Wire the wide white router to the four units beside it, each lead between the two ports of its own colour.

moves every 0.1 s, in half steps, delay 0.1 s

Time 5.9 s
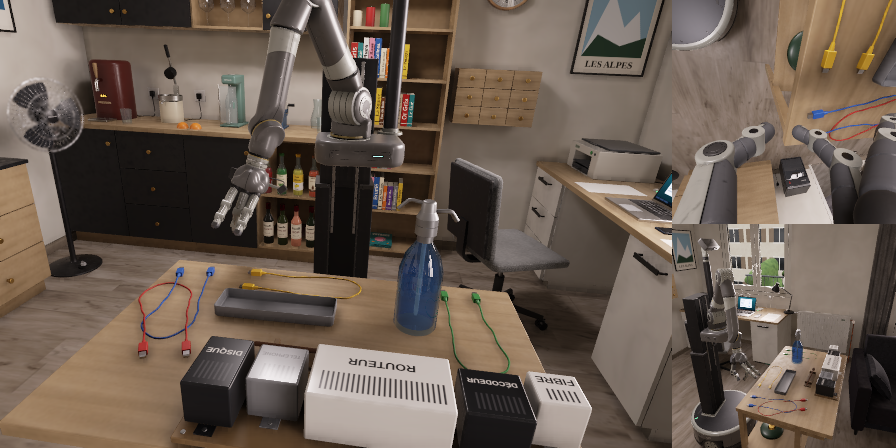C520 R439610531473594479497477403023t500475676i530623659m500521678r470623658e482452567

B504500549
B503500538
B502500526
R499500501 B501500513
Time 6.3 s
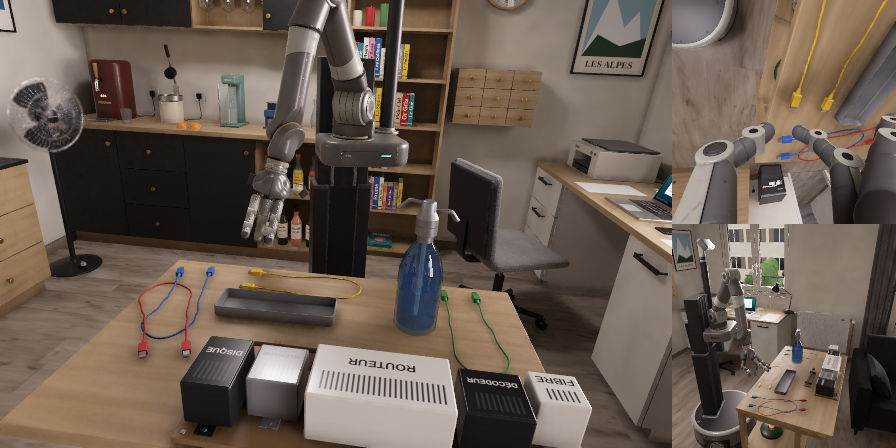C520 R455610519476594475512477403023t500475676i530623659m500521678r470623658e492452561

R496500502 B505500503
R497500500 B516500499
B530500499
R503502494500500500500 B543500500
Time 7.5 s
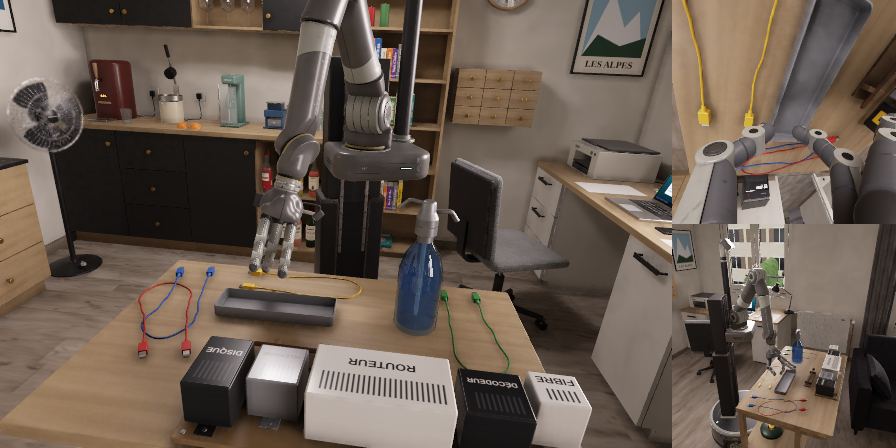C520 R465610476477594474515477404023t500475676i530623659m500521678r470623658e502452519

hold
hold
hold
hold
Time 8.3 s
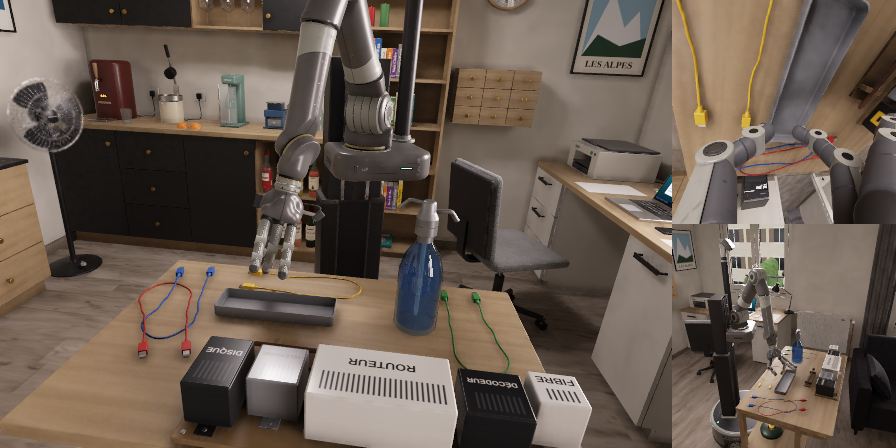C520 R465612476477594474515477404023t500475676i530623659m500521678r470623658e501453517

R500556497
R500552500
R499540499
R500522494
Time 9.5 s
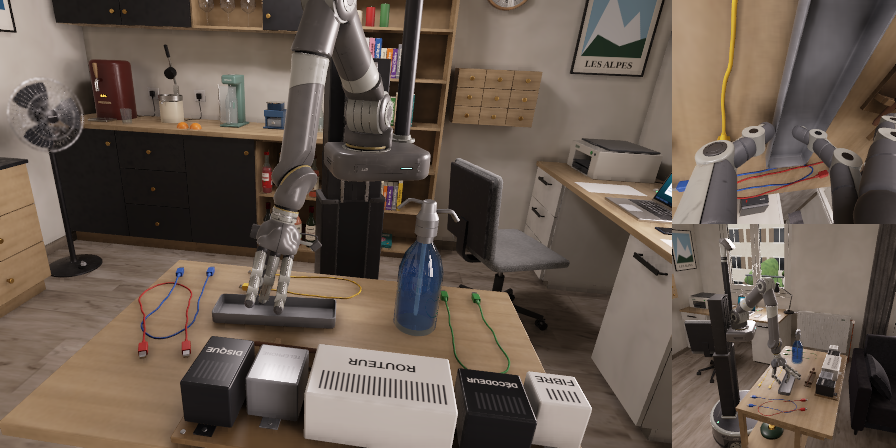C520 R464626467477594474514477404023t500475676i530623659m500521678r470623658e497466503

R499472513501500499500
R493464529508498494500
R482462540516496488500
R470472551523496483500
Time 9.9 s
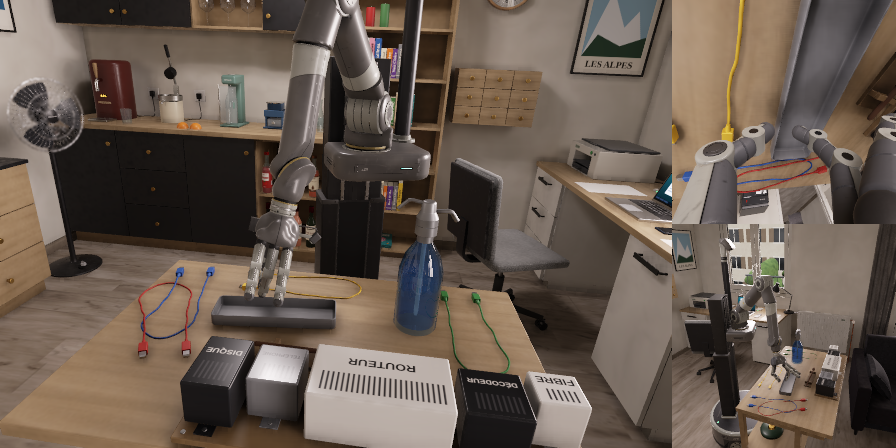C520 R464621470479595476514479403023t500475676i530623659m500521678r470623658e497461508

R464486557526496480500
R469494555526496480500
R473498548523498483500
R478500536515498489500
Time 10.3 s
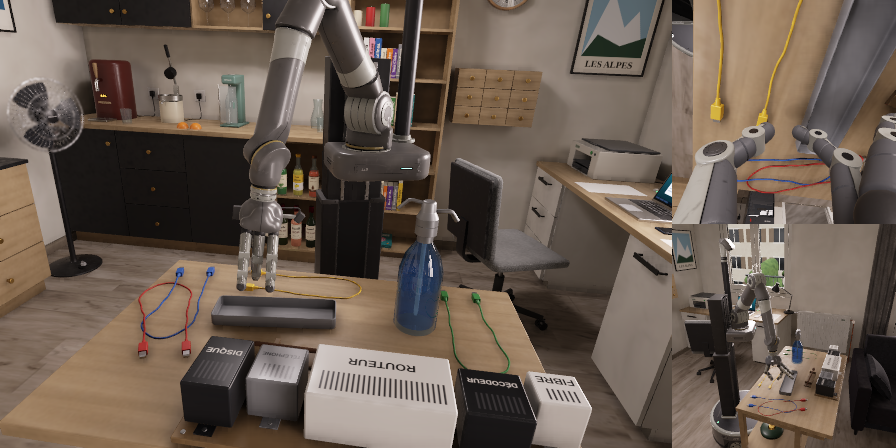C520 R457617482492599493516494401023t500475676i530623659m500521678r470623658e490458517

R484500526508500494500
R492500515
hold
hold
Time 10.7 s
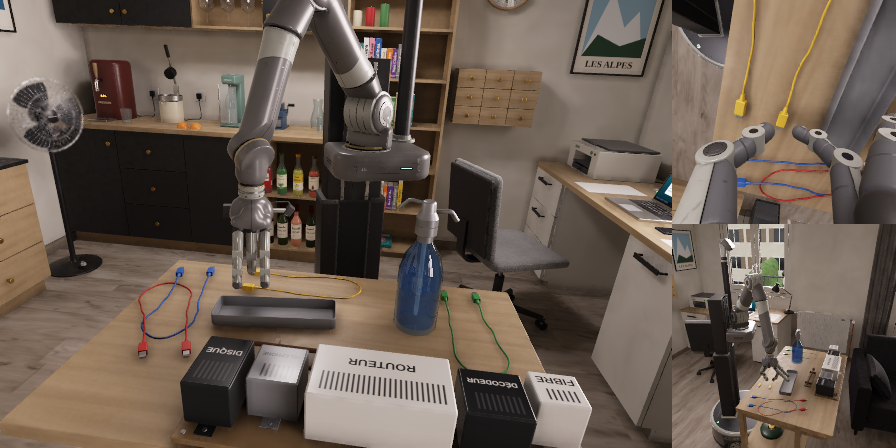C520 R454617488497600501516501401023t500475676i530623659m500521678r470623658e486459519

hold
hold
R500516500
R499534501
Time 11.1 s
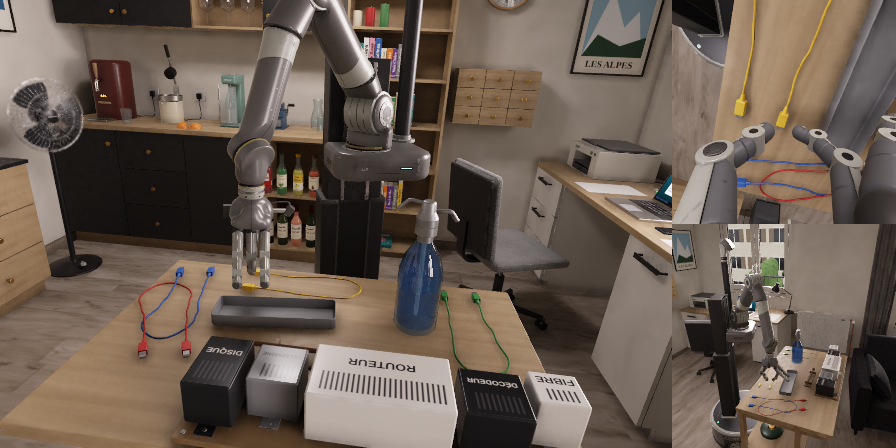C520 R454617488497600501516501401023t500475676i530623659m500521678r470623658e486459519

R497542500
R497540500501498501500
R500538500
R500536500500500500500
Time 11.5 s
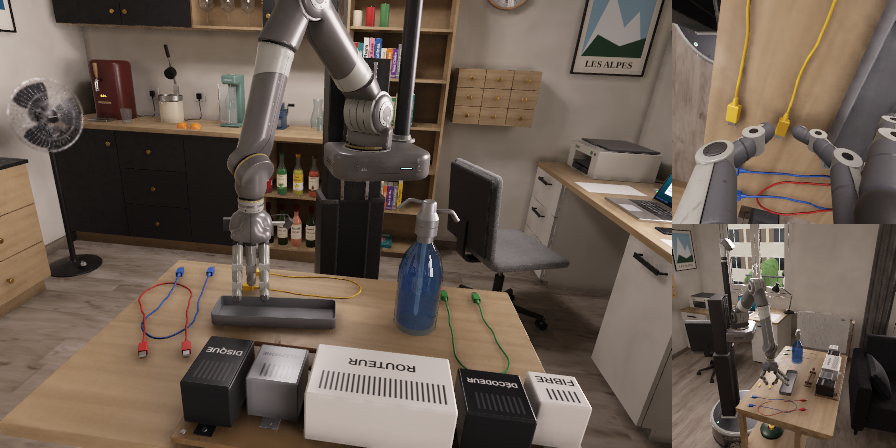C520 R453626488497600502517502401023t500475676i530623659m500521678r470623658e482465514

R500526500
R500516500
hold
hold
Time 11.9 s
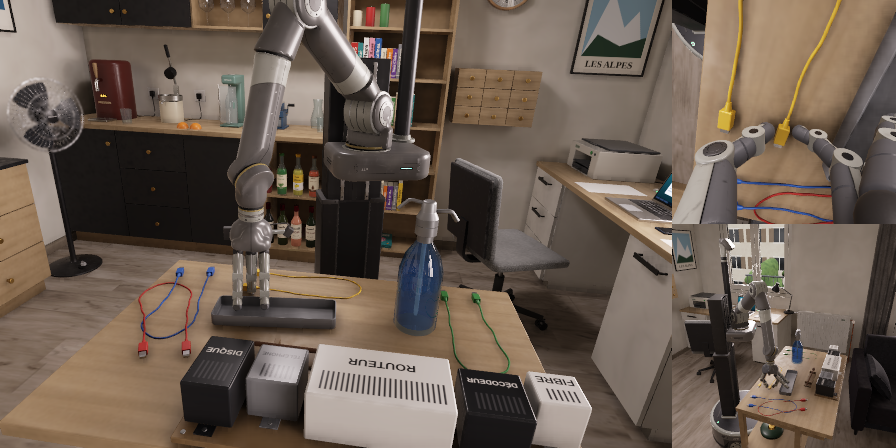C520 R453631488497600502516502401023t500475676i530623659m500521678r470623658e480469511

Rt500505500i500502498m500497501
Rt500506500m500496501
hold
Rt500506500m500495500
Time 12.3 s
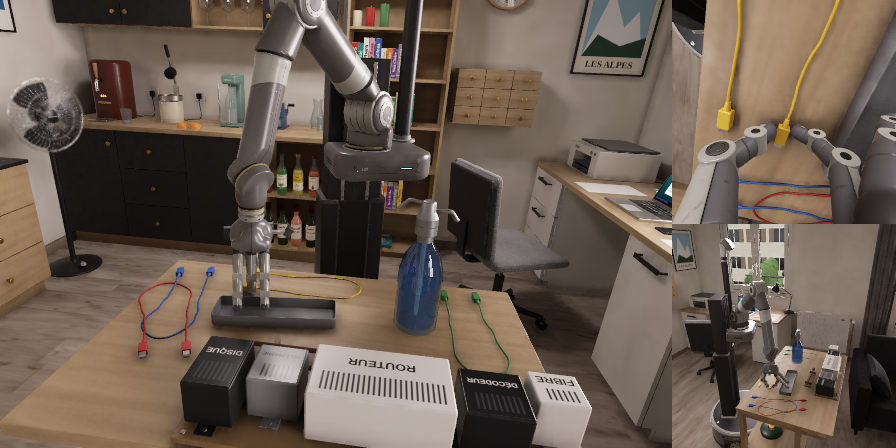C520 R453631487497600501517502401018t500479676i530622659m500519678r470623658e480469511

Rt500501500m500494500
Rt500515494i500501499m500477490r500499500
Rt500530484i500498502m500456473r500496503
Rt500541474i500494505m500445457r500493505
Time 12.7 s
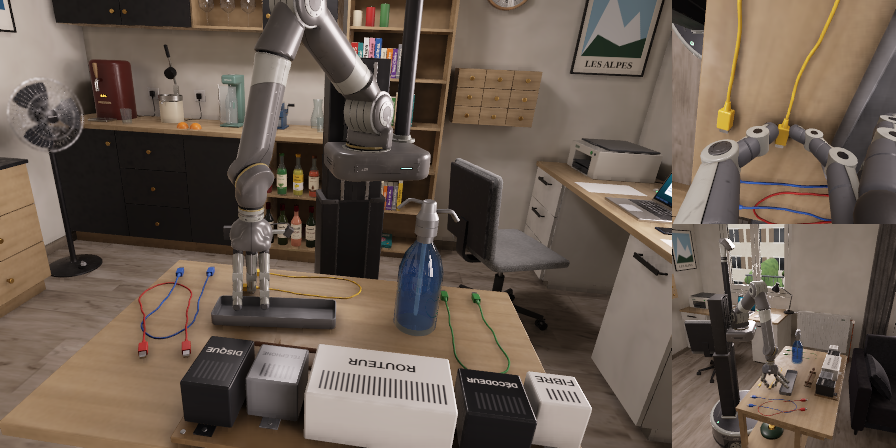C520 R453631488497600501516502401012t500481676i530621660m500516678r470621661e480469511

Ri500492506m500446458r500494505
Rt500539476i500492506m500445458r500496503
Rt500538477i500494504m500445459r500498502
Ri500498501r500498501
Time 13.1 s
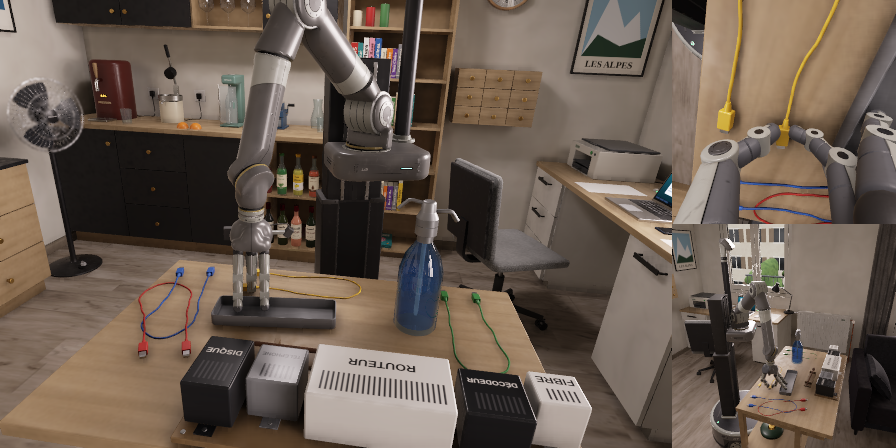C520 R453631488497600501517502401009t500483674i530609669m500516677r470610669e479469511

hold
Ri500502499r500497502
Rr500495503
R501498501
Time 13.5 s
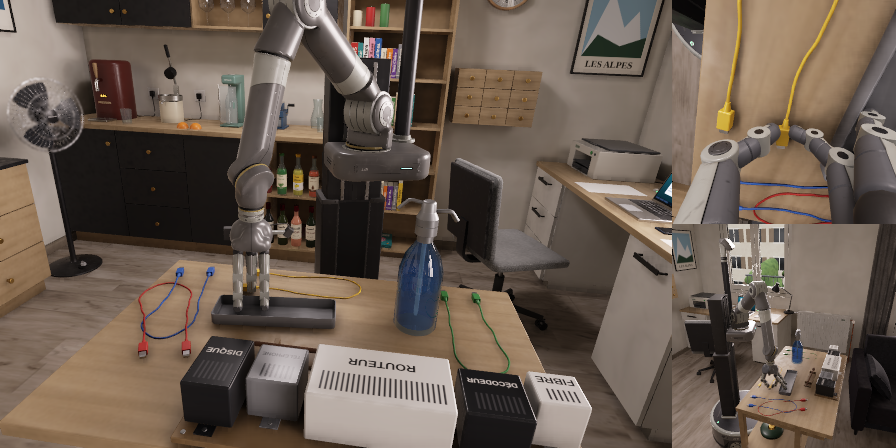C520 R453631488497600501516502401009t500483674i530605672m500516677r470607670e479469511

R501480499
R501458496497496503500m500445458r500497501
R504438487489484509500
R509430478481470515500r500497501
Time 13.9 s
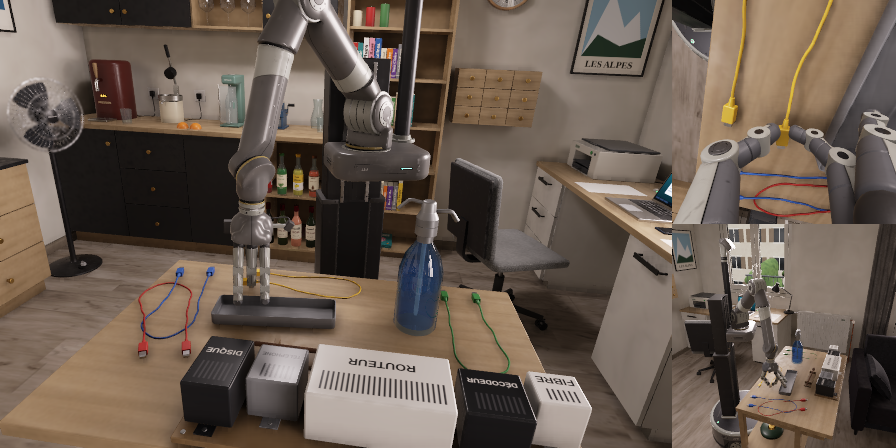C520 R453625487495600499519500402009t500483674i530607671m500516677r470602673e482465513

R511432464476454524500r500495502
R514442446476442527500
R520458421488432522500r500495502
R522476401501426517500
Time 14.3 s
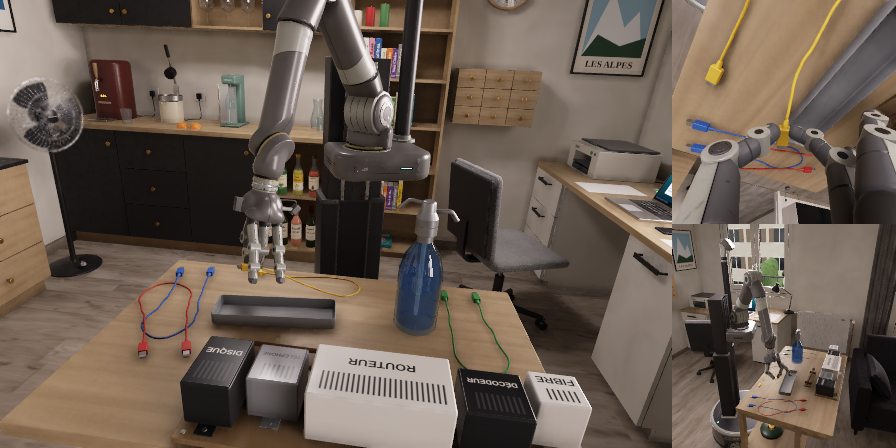C520 R456611477483596478555491417009t500483674i530607671m500516677r470597675e490454522

R523494391505426515500
R523504391506426514500
R521510397512428508500
R514516404520434499500e439554472
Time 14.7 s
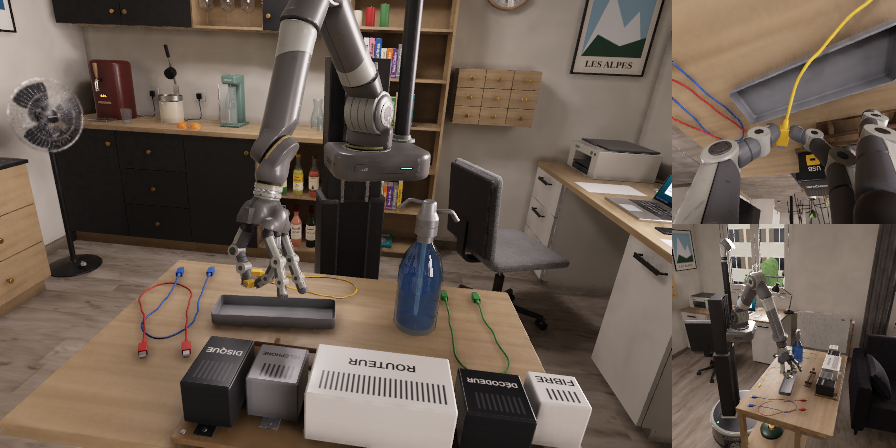C520 R462610453487596474592502461009t500483674i530607671m500516677r470595676e491457517

R506524419525444490500e425572470
R503530435528458485500e428584467
R495536446521472486500
R494536454511484491500
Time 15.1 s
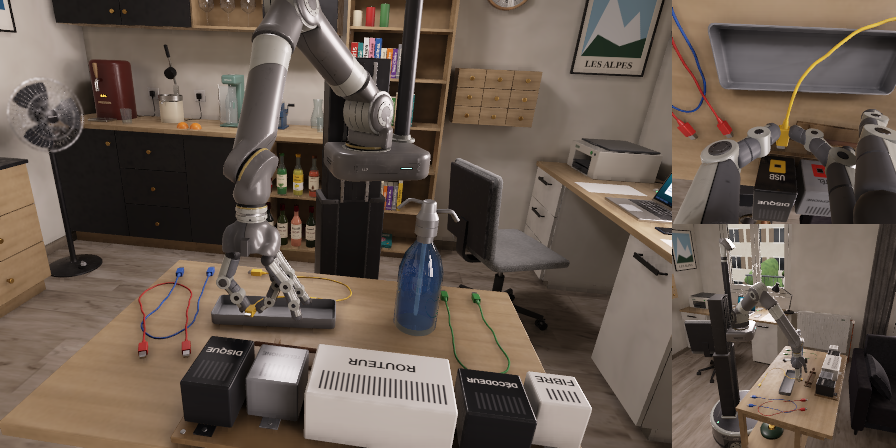C520 R463615436501600491600499499009t500483674i530607671m500516677r470595676e477472510

R495524461
R497510470
R497502486
hold
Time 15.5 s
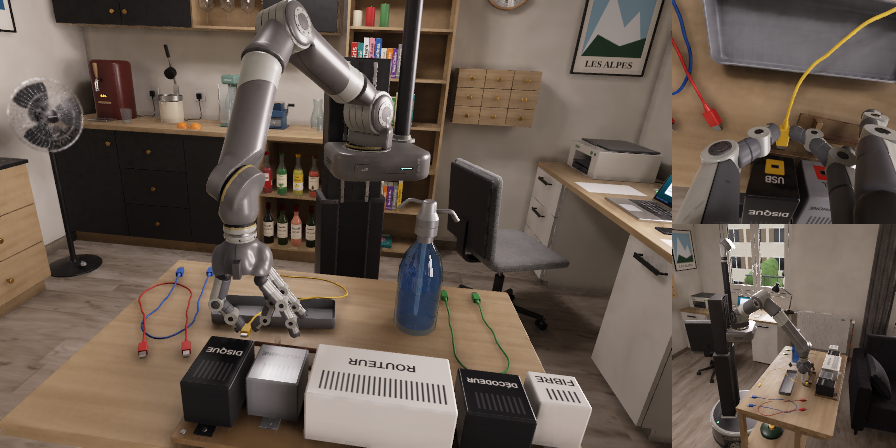C520 R462620429504600494600496503009t500483674i530607671m500516677r470595676e473483504

hold
hold
hold
R499502480
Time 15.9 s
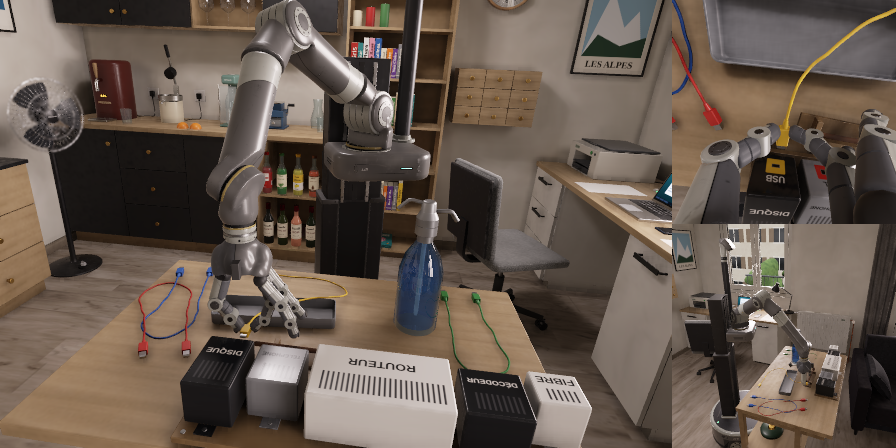C520 R462620429504600494600496503009t500483674i530607671m500516677r470595676e473483504

R498504460
R498506455501500499500
R495504458
R496508466
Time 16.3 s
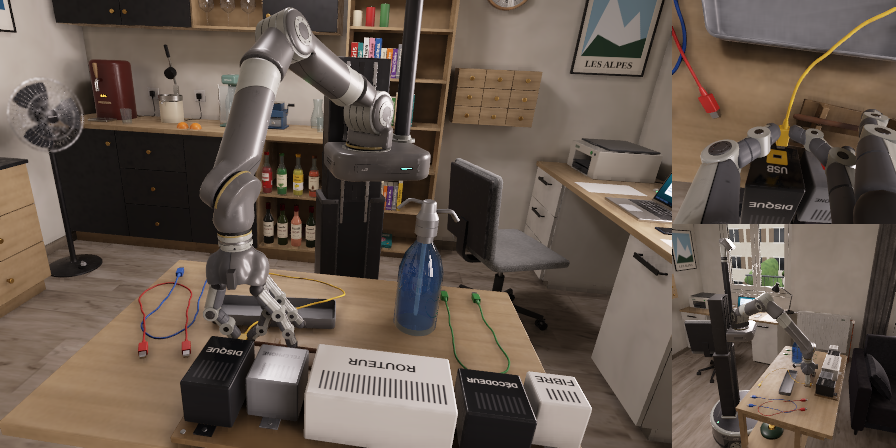C520 R461621421505600494600495503009t500483674i530607671m500516677r470595676e473488500

R499514477
R499510489
R500502494
R500498494
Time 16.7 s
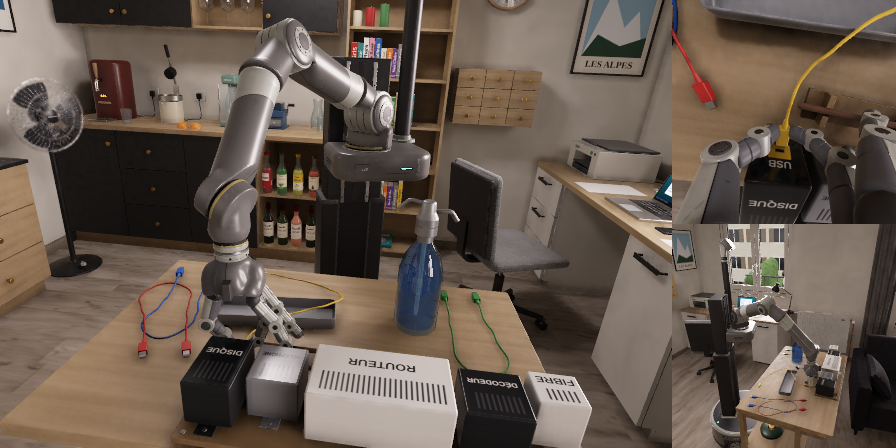C520 R461623416505600494600495503009t500483674i530607671m500516677r470595676e474493497

R498498493
R498500493
R500500494
R500500494
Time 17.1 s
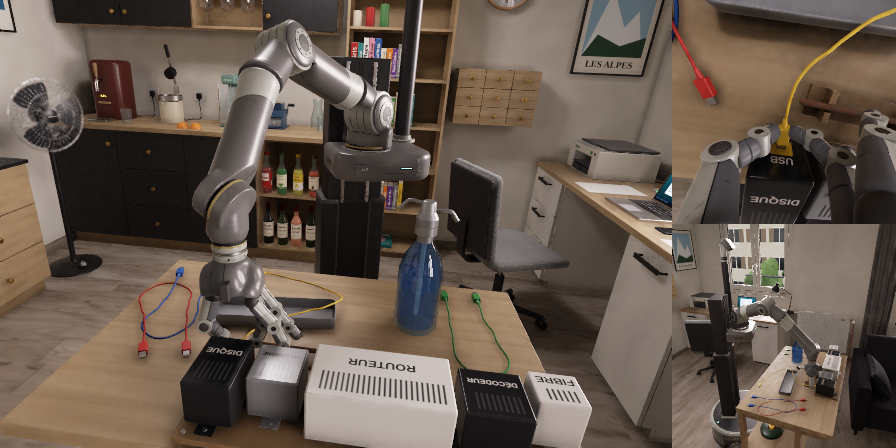C520 R460623415505600494600495503009t500483674i530607671m500516677r470595676e474494496

R500500494
hold
hold
hold
hold
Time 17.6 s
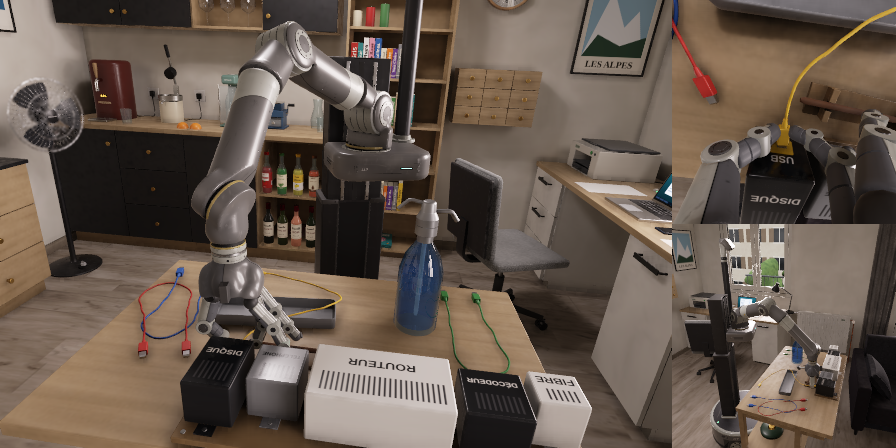C520 R460623414505600494600495503009t500483674i530607671m500516677r470595676e474495496

R501500493494500500500
R501500487489500501500
R502500486487500502500
R503500484487498502500
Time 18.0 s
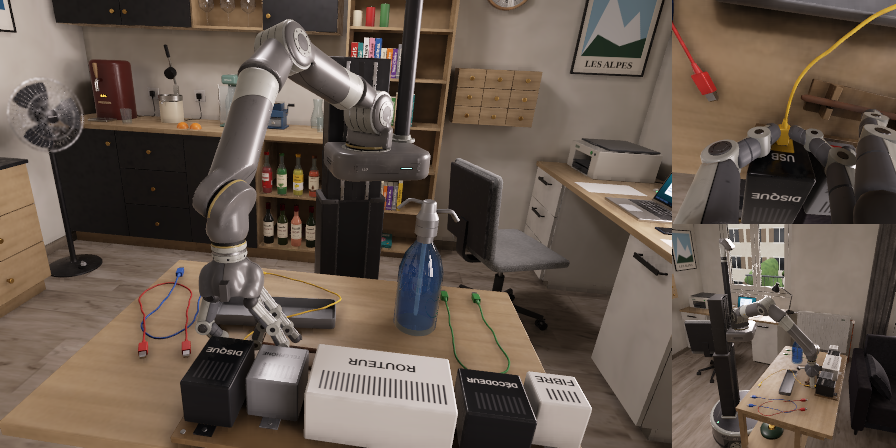C520 R460623413504599489600496503009t500483674i530607671m500516677r470595676e473494497

R502500480490498502500
R502500474
R501498469
R501498466
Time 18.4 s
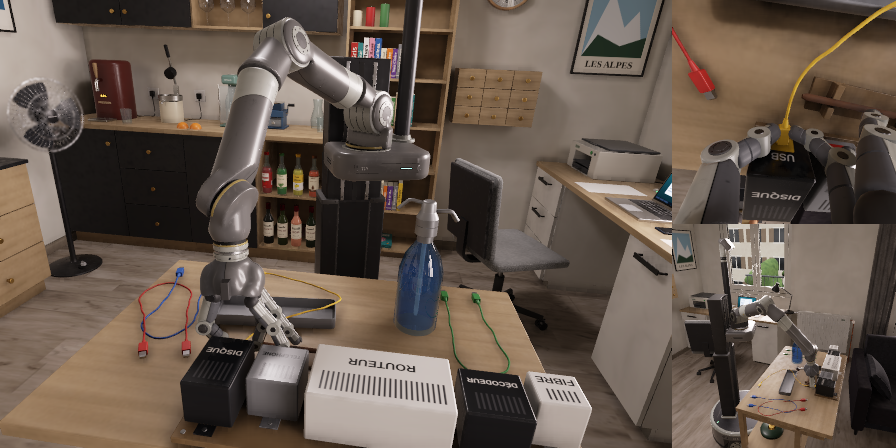C520 R460623413504599486600496503009t500483674i530607671m500516677r470595676e472493498

R503498464
R501500466
hold
hold
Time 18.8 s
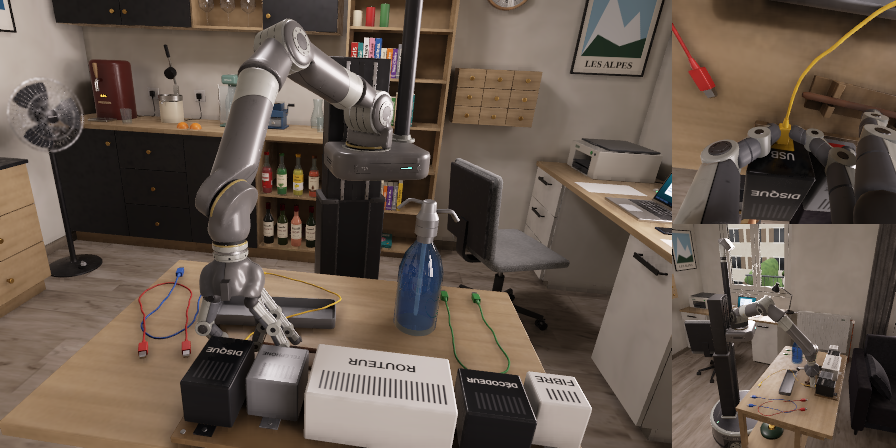C520 R460623413504599487600496504009t500484674i530607671m500516677r470595676e473494497

R503500481
R505500494
R507502501
R504502504
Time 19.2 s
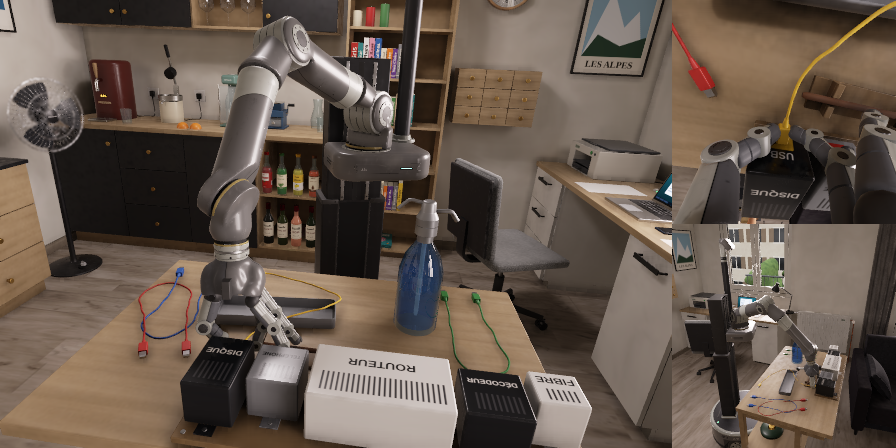C520 R460623413504599485600497504009t500483674i530607671m500516677r470594676e473492498

R504500504
hold
hold
R506500500t500521490m500468483
R504500498t500499500i500501500m500499500
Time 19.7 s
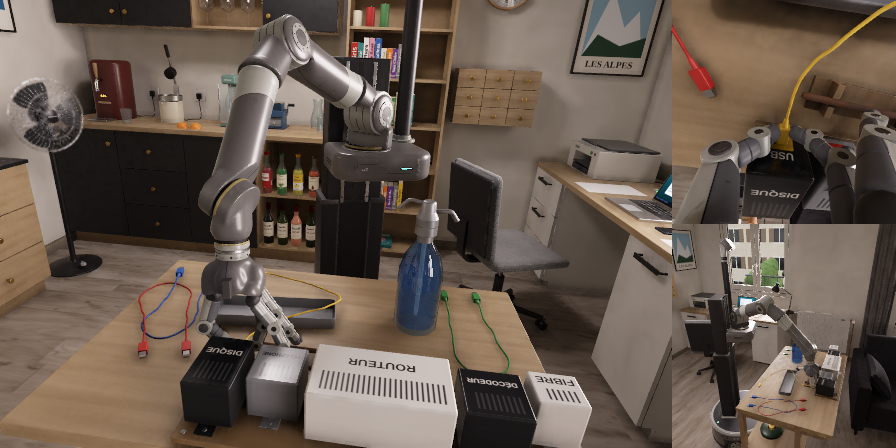C520 R460623413503599484600497503009t500483674i530607671m500516677r470594676e473491498

Rt500499500m500501500
Rt500498500m500502500
R504498498t500498500i500500501m500503500
R506492500t500501500m500499500
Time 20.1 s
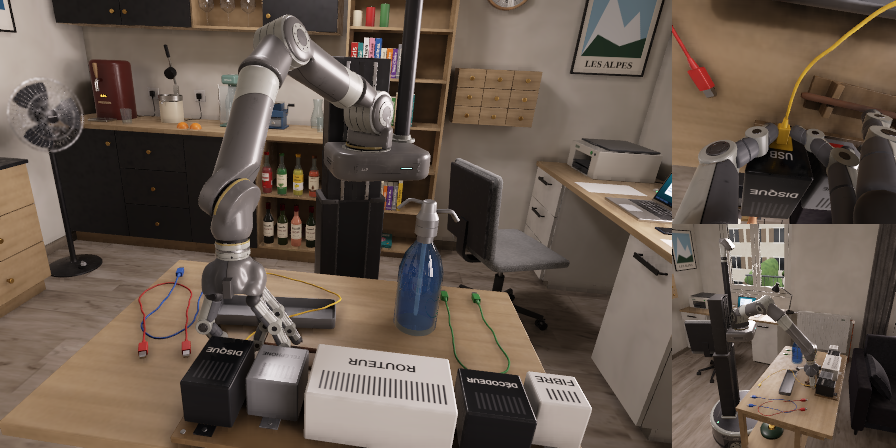C520 R460623413504599485600497504015t500480675i530607671m500518678r470594676e473492498

R505480507t500500499i500499501m500501500
R504472517t500500499
R503478541i500506496m500502500r500502499
R497492557501498499500t500498500i500508495m500502500r500515492
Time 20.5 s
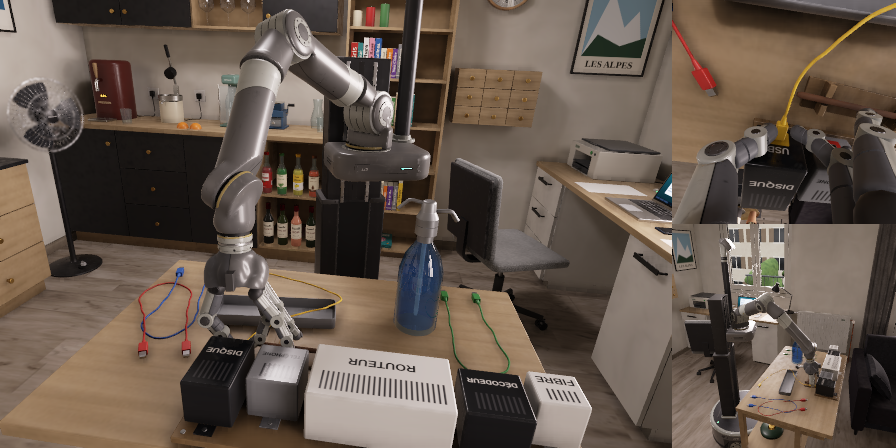C520 R462619415503599484600497504017t500479674i530603673m500519678r470594676e473488500

R463502550504486501500t500498501i500513491m500502500r500520489
R428506532506470503500t500498501i500511492r500520488
R413506515510454504500t500498501i500513489r500516489
R415500504512446508500i500510491r500510492
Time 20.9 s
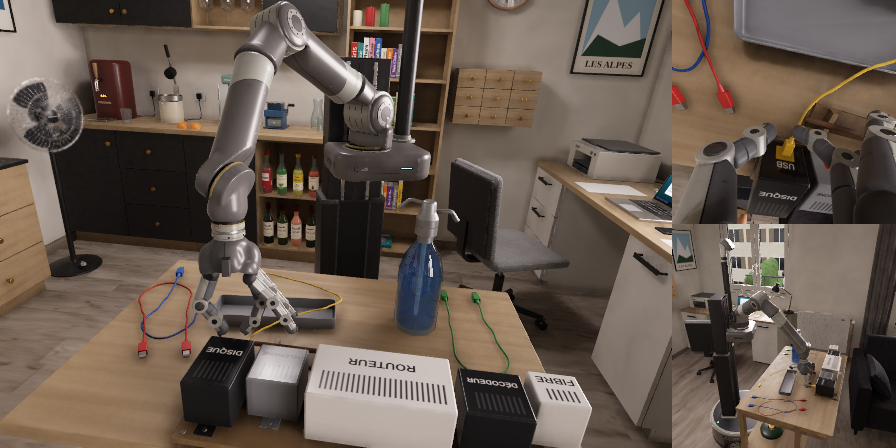C520 R454619425504599487599498515021t500477675i530614666m500521678r470613666e468486506

R429496501510446509500i500508493r500506495
R439494507509452508500r500502498
R447496514505466507500r500504496
R455498516502480504500i500501499r500503497
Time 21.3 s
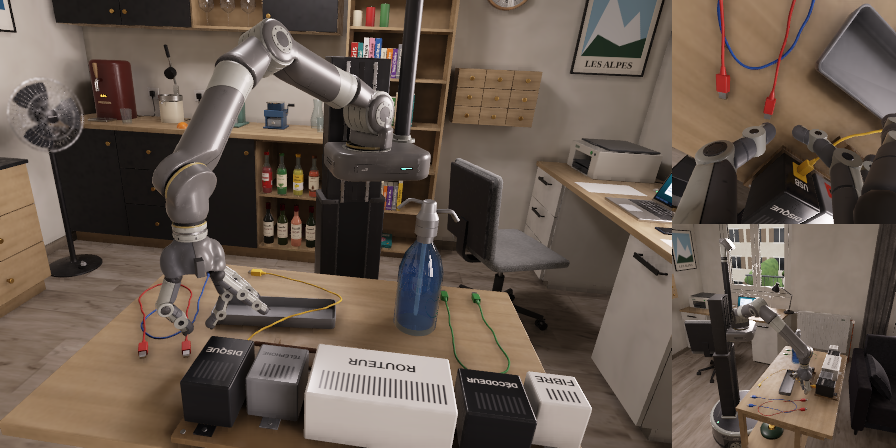C520 R438618426502600496585500553022t500477675i530624658m500521678r470622659e462494507

R475510513
R490518505r500504496
R500516500
hold
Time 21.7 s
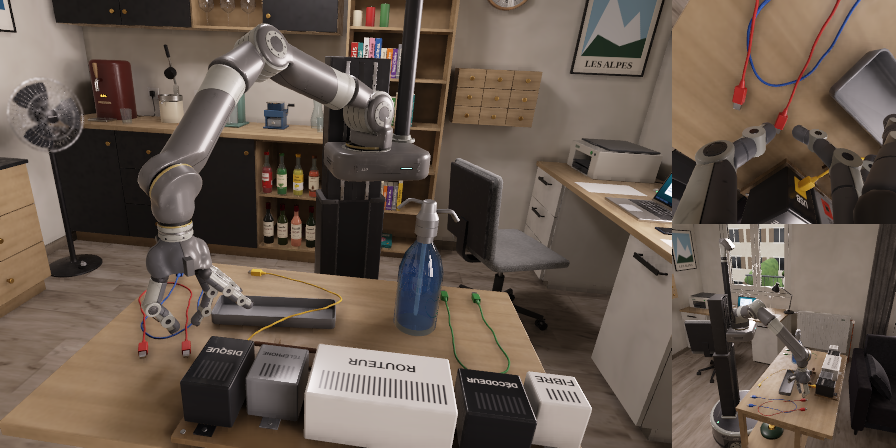C520 R431620429501600497580501560022t500477675i530624657m500521678r470622660e460496508

R500500500r500503497
hold
R500504500r500503497
R500520500
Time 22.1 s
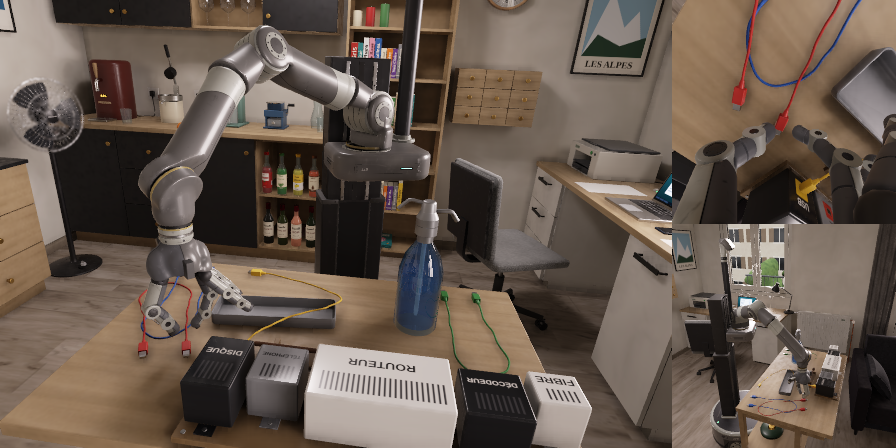C520 R431621429501600497580501560022t500477675i530624657m500521678r470621660e460497507

R500536497
R500542497
R500536500r500503497
R500524503
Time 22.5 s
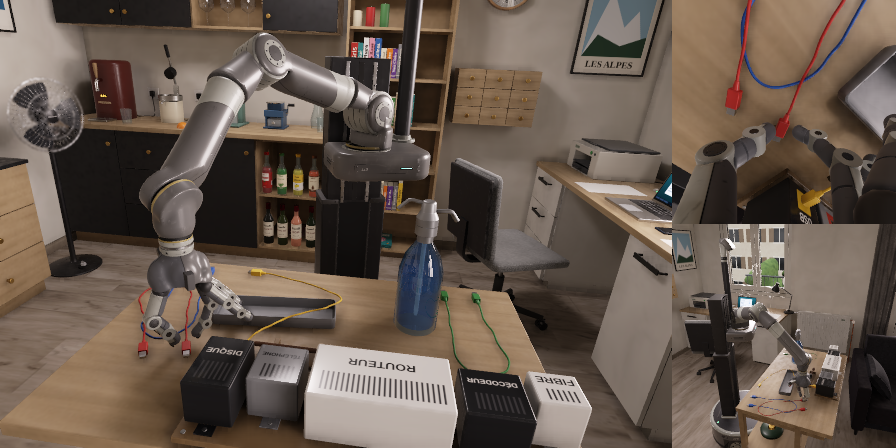C520 R431627428501600497580501560022t500477675i530624657m500521678r470621660e459501506

R500514500
R500508500r500503497
Rm500501501
Rt500503501m500497501r500505495
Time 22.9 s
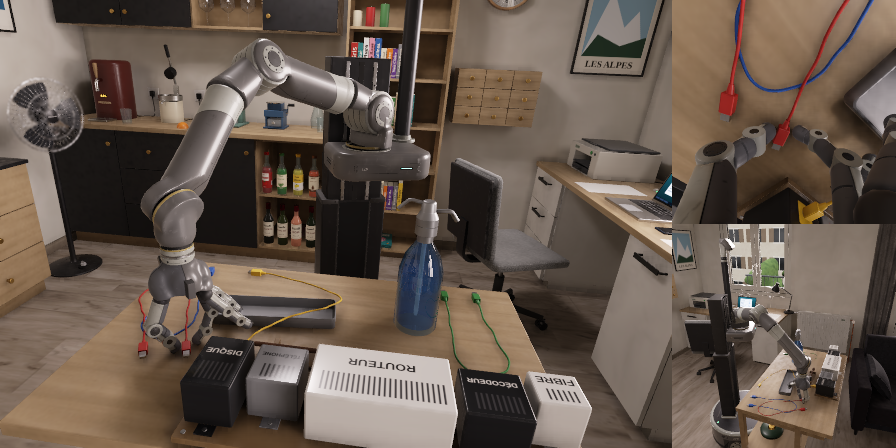C520 R431631428500600497580501560022t500477675i530624657m500521677r470619662e459503505

hold
Rt500504500m500496500
Rt500505500m500495500
Rt500506500m500495500
Rt500507497i500499501m500489496r500505496
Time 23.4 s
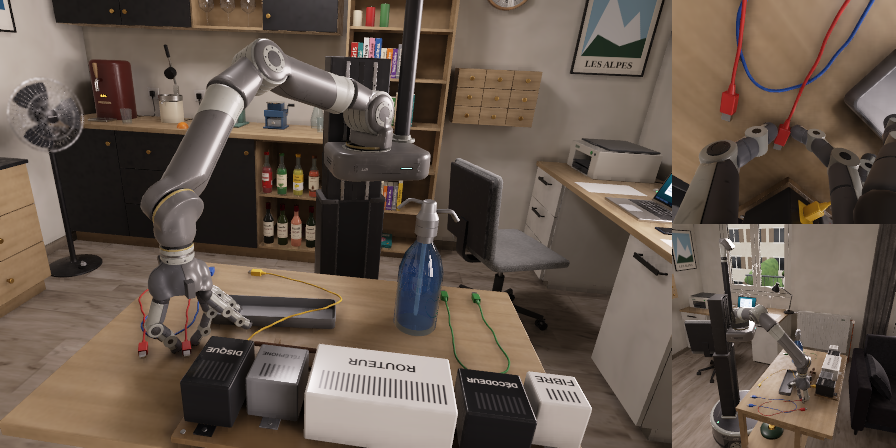C520 R431630428500600497580502560016t500479676i530624657m500519678r470619662e459503505

R503506500500500500500t500522489i500496504m500466482r500502498
Rt500535479i500493506m500449464r500498502
Rt500538476i500492506m500445459r500493505
Rt500538477i500492506r500493505
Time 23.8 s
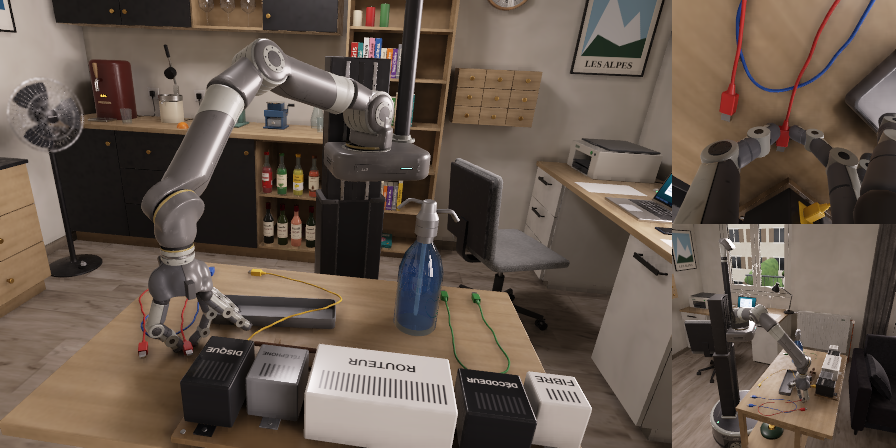C520 R431631428500600497580502560010t500483674i530619661m500516677r470618663e459503505

Rt500537478i500492506r500493505
Ri500492505r500492505
Ri500492505r500492505
Ri500492505r500493504
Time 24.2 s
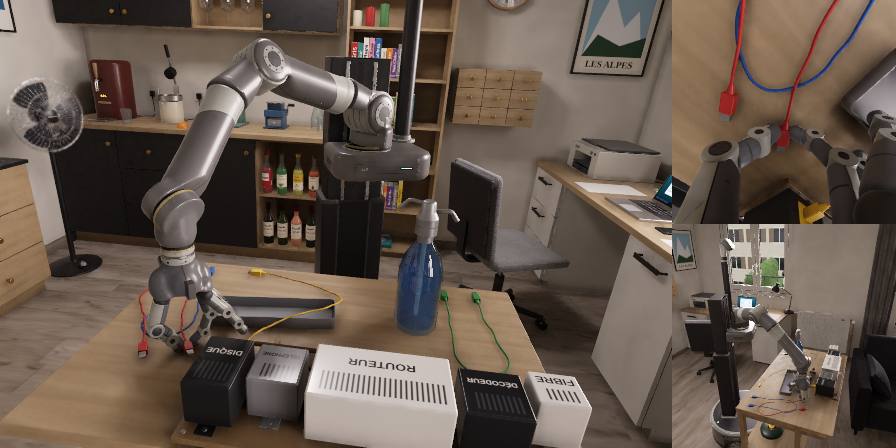C520 R431631428500600497580502560010t500484674i530610668m500516677r470608670e459503505

Ri500492505r500494504
Ri500492505r500495503
Ri500492504
Rm500445459r500499500
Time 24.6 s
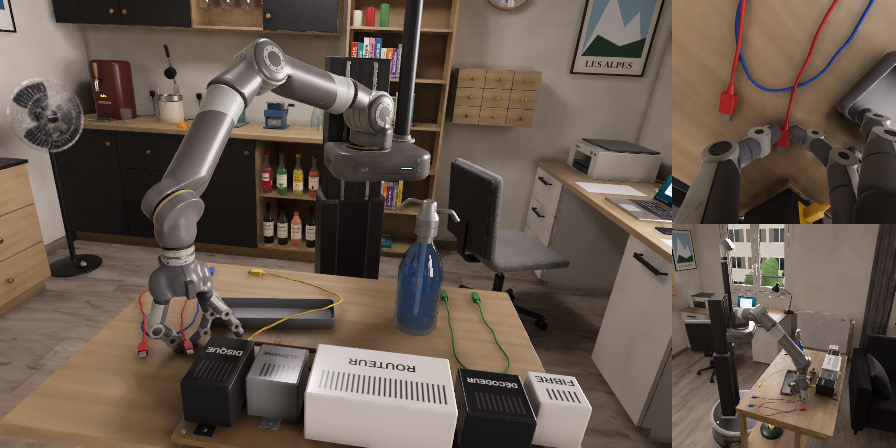C520 R431631428500600497580502560010t500484674i530602673m500516677r470601674e459503505

hold
Ri500495502r500499500
R500498500r500497501
R503484500
R504464498497500503500t500536478i500496502r500496501
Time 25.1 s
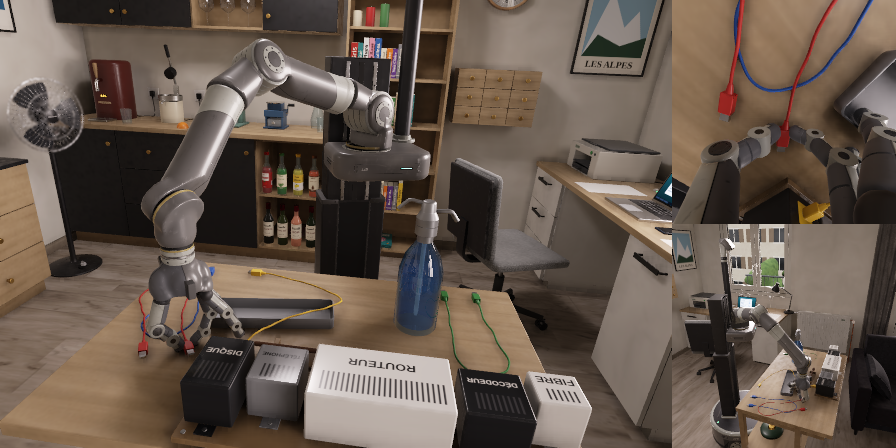C520 R431631428501600497580501560010t500484674i530598674m500516677r470598675e459503505

R514442499488506508500
R527430500478514512500
R551426503471526511500
R577432505471534506500
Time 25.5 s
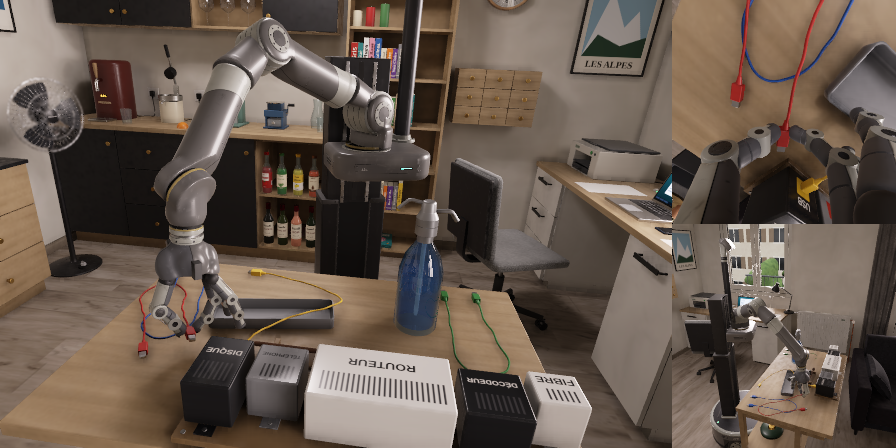C520 R434620428494599488583511555010t500484674i530594676m500516677r470594676e462490509

R599452507479538497500
R612476507491538486500
R615494507499538480500
R614504506507538477500
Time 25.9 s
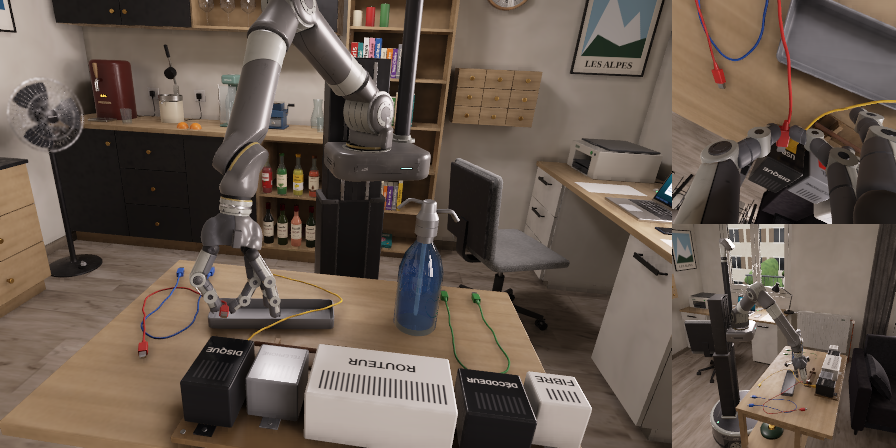C520 R455609429490596475595517528010t500484674i530594676m500516677r470594676e476470512

R609510502524532473500
R600516494536524473500
R580530483525514482500
R555542475510504492500
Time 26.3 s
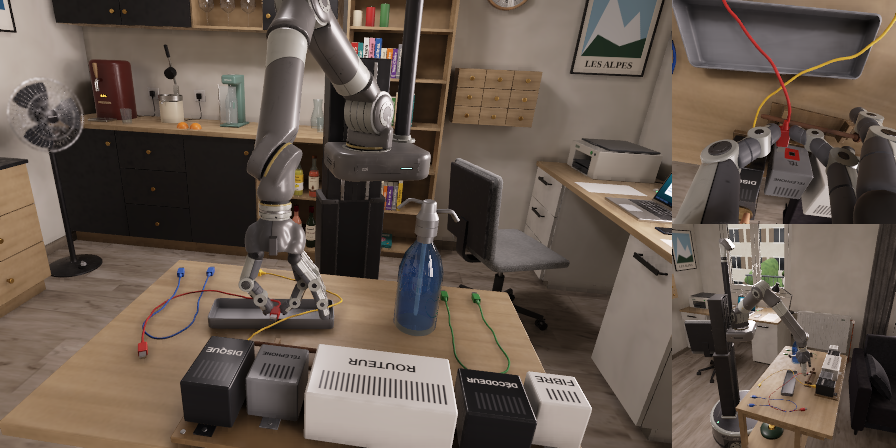C520 R479611430503599490600497504010t500484674i530594676m500516677r470594676e482472506

R527542468
R501536460
R493524464
R494510471
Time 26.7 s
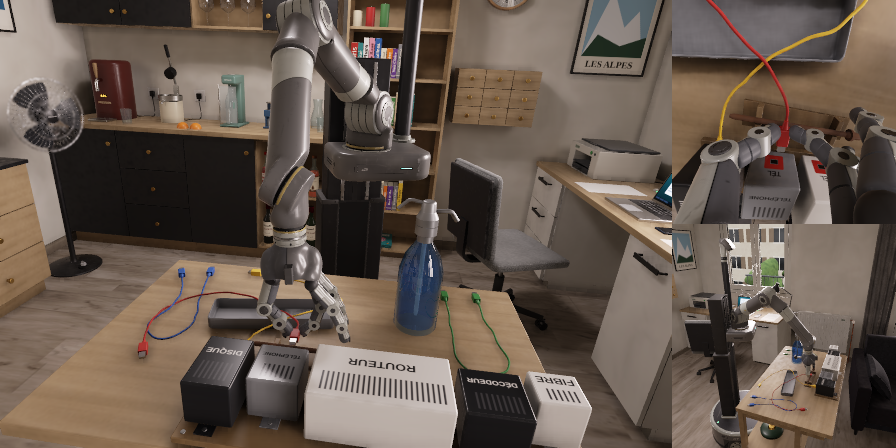C520 R486619423506600495600494502010t500484674i530594676m500516677r470594676e484481497

R498502485
hold
hold
R500498500
